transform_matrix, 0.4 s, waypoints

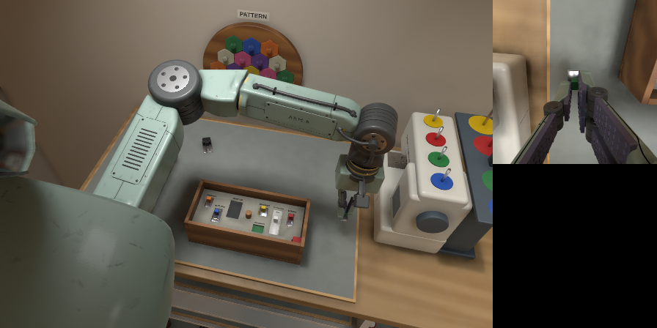R 571 -386 103, 1 1 -100, -8 100 1, 7. Base. Camera 70 -277 788, 64 15 -76, 23 -97 0
matrix: -0.996 -0.083 0.013 0.571 -0.083 0.997 0.007 -0.386 -0.013 0.006 -1.000 0.103; gripper: 0.007
base: 0.000 0.000 0.000

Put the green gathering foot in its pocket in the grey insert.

matrix: -0.895 0.444 0.052 0.545 0.446 0.895 0.027 -0.327 -0.035 0.047 -0.998 0.139; gripper: 0.000
